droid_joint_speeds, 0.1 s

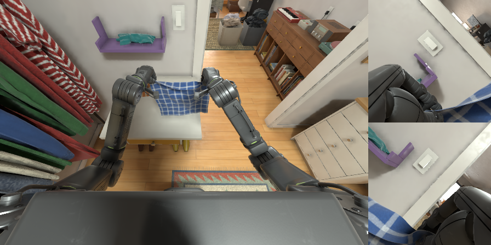R joints 29 19 -32 118 -4 -69 35, 589 -88 1098, 56 7 -82, 82 10 57, 0, tips 13 31 105, 19 41 105, 4 39 106, -11 39 102, -23 75 92. L joints 23 14 -16 120 5 -67 16, 589 139 1105, 56 -8 -82, -81 12 -57, 0, tips 13 -31 105, 18 -43 106, 4 -40 106, -10 -38 102, -24 -60 91. Torso joints 808. Base. Head 0 57. Camera 124 1 1469, 54 0 -84, 0 -100 0

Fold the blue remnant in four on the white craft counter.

[0.02, -0.01, 0.01, -0.01, 0.01, -0.01, -0.01, 1.00, 0.000, 0.000, 0.000, 0.000, 0.000, 0.000, 0.000, 0.000, 0.000, 0.000, 0.000, 0.000, 0.000, 0.000, 0.000, 0.02, 0.00, 0.00, 0.01, 0.01, -0.03, 0.00, 1.00, 0.000, 0.000, 0.000, 0.000, 0.000, 0.000, 0.000, 0.000, 0.000, 0.000, 0.000, 0.000, 0.000, 0.000, 0.000, 0.000, 0.000, 0.000, 0.00, 0.00, 0.00]
